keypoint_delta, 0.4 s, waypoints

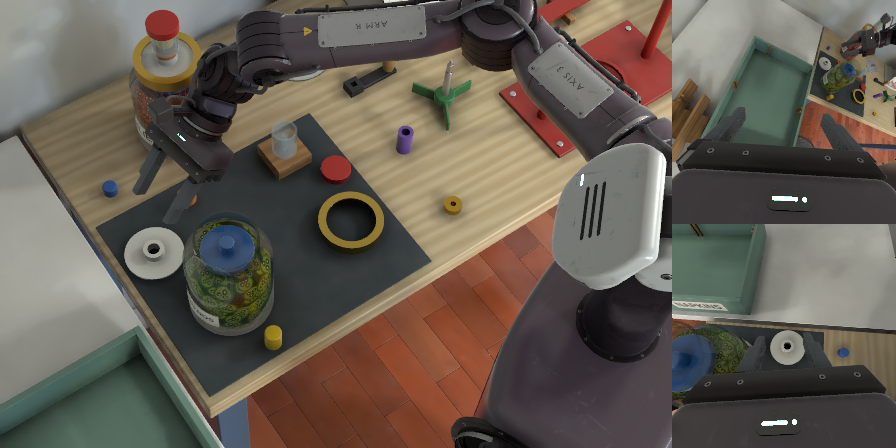R -193 1297 801, -48 74 -48, -70 1 71, 54. L -104 1080 237, -36 73 58, 65 -24 72, 110. Base. Camera 1433, 3 86 51, 100 -4 0

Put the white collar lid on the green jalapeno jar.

R479578514535492484513491456 L500500500 B500500500
